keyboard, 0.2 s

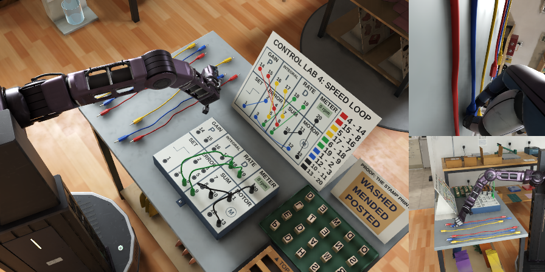R 61 1160 981, 63 57 53, -66 4 75, 0, tips 13 31 104, 13 51 106, 6 37 55, -8 33 50, -18 33 45. Base. Camera 1170, 1 85 53, 100 -1 0

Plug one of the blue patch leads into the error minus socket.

> a1 r11 s2 k1 q1 x1
